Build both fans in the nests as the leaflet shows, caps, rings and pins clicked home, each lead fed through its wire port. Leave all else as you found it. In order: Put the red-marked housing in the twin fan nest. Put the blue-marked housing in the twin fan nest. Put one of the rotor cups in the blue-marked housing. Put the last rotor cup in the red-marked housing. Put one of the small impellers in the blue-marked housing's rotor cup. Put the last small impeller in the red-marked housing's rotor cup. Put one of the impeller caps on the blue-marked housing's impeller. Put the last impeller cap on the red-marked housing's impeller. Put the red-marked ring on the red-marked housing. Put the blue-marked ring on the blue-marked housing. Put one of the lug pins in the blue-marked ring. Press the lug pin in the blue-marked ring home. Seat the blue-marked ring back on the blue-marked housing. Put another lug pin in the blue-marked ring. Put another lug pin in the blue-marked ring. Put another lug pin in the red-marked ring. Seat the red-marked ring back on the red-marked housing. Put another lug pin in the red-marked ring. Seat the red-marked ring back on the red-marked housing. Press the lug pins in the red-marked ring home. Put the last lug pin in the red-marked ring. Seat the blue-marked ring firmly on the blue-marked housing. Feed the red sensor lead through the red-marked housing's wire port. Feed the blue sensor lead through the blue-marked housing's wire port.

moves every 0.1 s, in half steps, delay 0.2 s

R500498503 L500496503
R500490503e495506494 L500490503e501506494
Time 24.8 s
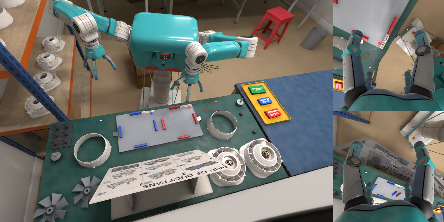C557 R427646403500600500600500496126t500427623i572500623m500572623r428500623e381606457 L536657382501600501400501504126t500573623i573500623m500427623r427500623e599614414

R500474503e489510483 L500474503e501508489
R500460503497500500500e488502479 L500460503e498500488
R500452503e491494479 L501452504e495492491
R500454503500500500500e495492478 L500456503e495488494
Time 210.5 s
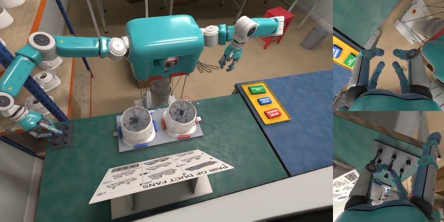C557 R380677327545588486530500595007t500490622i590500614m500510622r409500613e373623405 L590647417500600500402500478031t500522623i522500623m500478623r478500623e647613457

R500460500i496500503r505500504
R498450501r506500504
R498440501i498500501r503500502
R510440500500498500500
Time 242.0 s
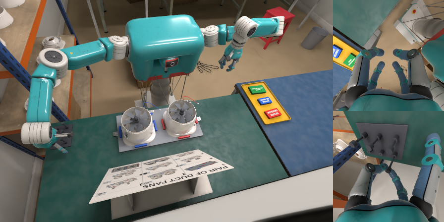C557 R383672317461589525447500415007t500489622i589500614m500510623r411500615e395619376 L590647417500600500402500478031t500522623i522500623m500478623r478500623e647613457

R517444496i496500502m500494497r501500500
R544452487i498500501r501500500
R570462482
R591470482501500502500r502500501e557478474
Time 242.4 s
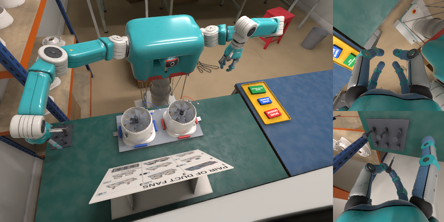C557 R385661317461589525447500415008t500489623i583500618m500510623r415500617e398616376 L590647417500600500402500478031t500522623i522500623m500478623r478500623e647613457

R604474482e571470473
R610476486e574474473
R608480490500498500500e569482477
R609482494e572484480
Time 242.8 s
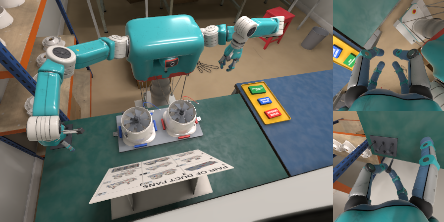C557 R404654312460588525447500415008t500489623i582500618m500510623r417500618e410611370 L590647417500600500402500478031t500522623i522500623m500478623r478500623e647612457

R610484498e573488485
R609486501e571494486
R608488505502498499500
R608490510
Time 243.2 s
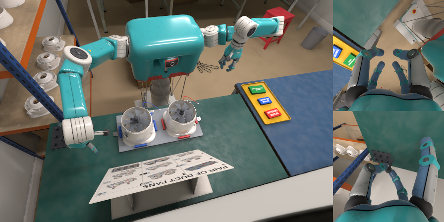C557 R429650310460588524448500415008t500489623i582500618m500510623r418500618e426608365 L590648417500600500402500478031t500522623i522500623m500478623r478500623e647613457

R609492514e577498499
R609492520e582490505
R608494525e579494508
R606498529500498500500e576500511
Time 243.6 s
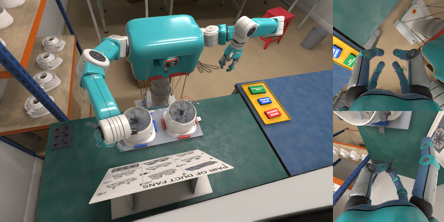C557 R450648311460588525449501414008t500489623i582500618m500510623r418500618e443607363 L590648417500600500402500478031t500522623i522500623m500478623r478500623e647613457

R603502535e571500514
R601506542e564500515
R590514548e545500515
R575526550e527496511
